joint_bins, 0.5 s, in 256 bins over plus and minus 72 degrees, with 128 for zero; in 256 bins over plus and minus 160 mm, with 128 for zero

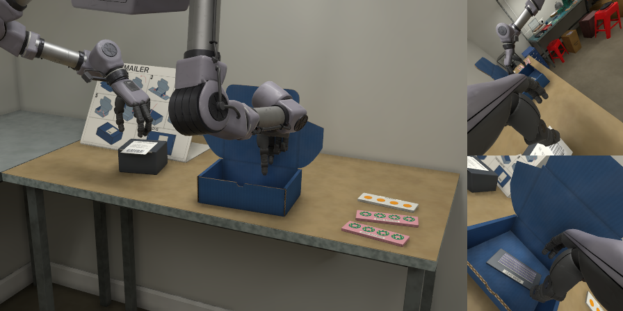R joints -29 17 112 -141 52 139, 282 -166 906, 0 0 -100, 79 61 0, 66, tips 15 6 124, 24 87 125, 5 88 125, -11 40 66, -27 38 60. L joints -49 38 122 -114 55 101, 119 193 956, 0 -1 -100, -17 99 -1, 66, tips 15 -7 125, 24 -87 125, 5 -87 126, -11 -40 66, -27 -38 59. Torso joints 627. Base. Camera -804 -1121 1415, 67 67 -32, 71 -71 1

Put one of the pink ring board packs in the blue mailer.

138 157 106 162 117 122 176 128 128 128 128 128 128 128 128 128 128 128 128 128 128 128 128 128 128 128 128 128 175 128 128 128 128 128 128 128 128 128 128 128 128 128 128 128 128 128 128 128
